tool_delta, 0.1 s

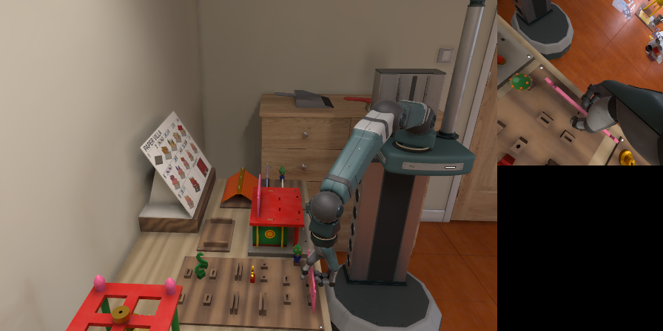R 152 689 768, -60 80 4, 80 60 -5, 10, tips 16 40 123, 23 64 94, 5 66 99. Base. Camera 745, 0 42 91, 100 1 0

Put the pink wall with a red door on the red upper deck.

R499503507500498498499t500500500i500500500m500500500 B500500500
